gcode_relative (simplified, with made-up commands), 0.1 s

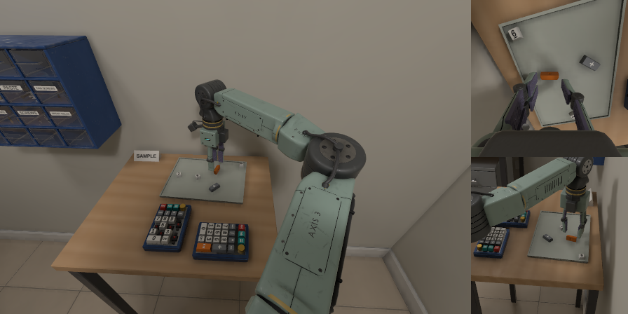R 798 13 51, 1 3 -100, -91 42 0, 44. Base. Camera 242 -8 510, 78 -8 -62, -10 -100 0

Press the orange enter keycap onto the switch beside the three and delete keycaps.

G4 P0
